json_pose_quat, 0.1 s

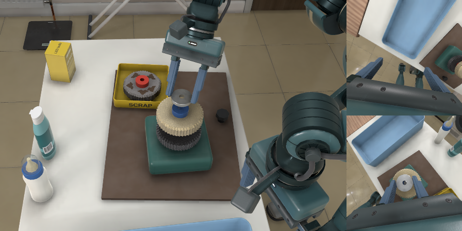R 535 -112 207, 38 36 -85, 70 -71 1, 43. L 543 198 253, 0 0 -100, 0 -100 0, 110. Base. Camera 813 379 804, -30 -57 -76, -91 42 5
{"right": {"position": [0.535, -0.112, 0.207], "rotation": [0.100, -0.891, -0.365, -0.252], "gripper": 0.043}, "left": {"position": [0.543, 0.198, 0.253], "rotation": [0.000, 1.000, 0.000, 0.000], "gripper": 0.110}, "base": [0.000, 0.000, 0.000]}

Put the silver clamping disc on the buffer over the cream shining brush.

{"right": {"position": [0.535, -0.112, 0.205], "rotation": [0.101, -0.890, -0.366, -0.252], "gripper": 0.040}}
